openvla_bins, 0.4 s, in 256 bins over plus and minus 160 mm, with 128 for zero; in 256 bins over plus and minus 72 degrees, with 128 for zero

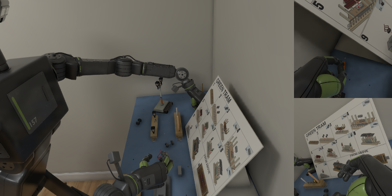R 33 199 669, 14 -17 97, 99 -8 -15, 30, tips 15 24 124, 24 69 125, 6 69 126, -10 40 66, -21 39 59. L 265 77 1034, 9 82 56, -80 -28 53, 0, tips 33 -78 95, 28 -108 122, 5 -40 64, -10 -37 59, -22 -37 55. Base. Camera 635, -14 -86 -49

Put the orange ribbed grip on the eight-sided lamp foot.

128 128 128 128 128 128 80 128 128 128 128 128 128 128 128 128 128 128 128 128 128 128 126 125 134 128 128 128 0 128 128 128 128 127 128 128 128 128 128 128 128 128 128 128 128 128 128
